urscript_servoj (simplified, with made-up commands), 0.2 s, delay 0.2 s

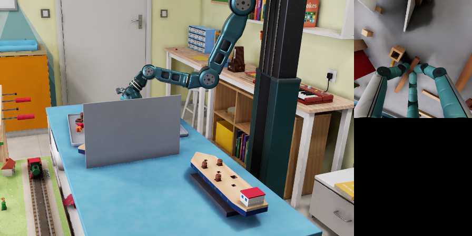R joints 15 14 86 18 -58 154, 539 -91 20, 9 1 -100, -99 -11 -9, 10, tips 0 -17 153, 9 5 151, -10 6 150. Torso joints 721. Base. Camera 690 1544 624, -21 -92 -34, -98 21 3
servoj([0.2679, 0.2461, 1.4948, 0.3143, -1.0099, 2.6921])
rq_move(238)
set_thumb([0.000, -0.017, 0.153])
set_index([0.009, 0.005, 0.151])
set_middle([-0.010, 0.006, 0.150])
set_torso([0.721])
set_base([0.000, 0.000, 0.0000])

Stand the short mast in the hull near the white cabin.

servoj([0.2269, 0.2131, 1.7038, 0.2860, -1.1266, 2.7151])
rq_move(255)
set_thumb([0.000, 0.003, 0.143])
set_index([-0.006, -0.003, 0.140])
set_middle([0.005, -0.003, 0.141])
set_base([0.000, 0.000, 0.0001])
